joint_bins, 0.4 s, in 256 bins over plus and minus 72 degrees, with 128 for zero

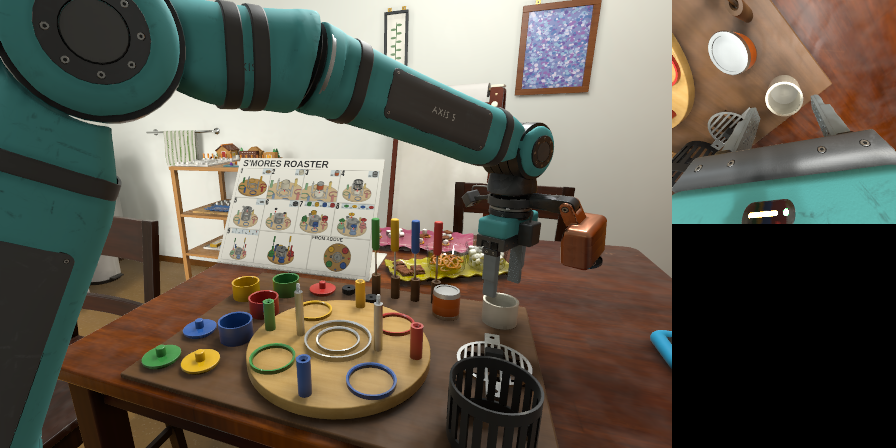R joints 36 19 87 0 73 79, 689 -463 85, 0 0 -100, 90 -44 0, 73. Camera 36 -459 359, 87 41 -27, 42 -91 -3

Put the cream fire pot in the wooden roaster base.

128 129 131 128 124 146 168
